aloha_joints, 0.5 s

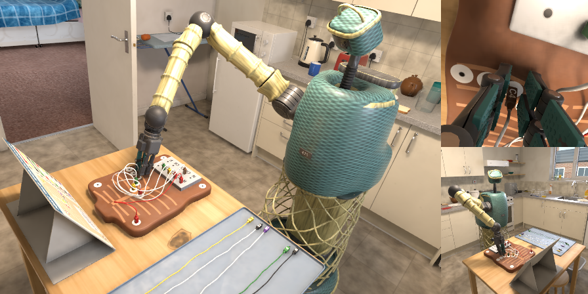R joints 142 47 13 113 -78 -36 37, 718 -408 66, 28 3 -96, -10 99 0, 19. Torso joints 513. Base. Camera 1241 535 846, -61 -60 -51, -75 65 12
[2.481, 0.815, 0.226, 1.967, -1.363, -0.634, 0.645, 0.17, 0.513, 0.000, 0.000, 0.000]

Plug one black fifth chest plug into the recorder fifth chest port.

[2.551, 0.801, 0.311, 1.929, -1.132, -0.887, 0.515, 0.17, 0.514, 0.000, 0.000, 0.000]
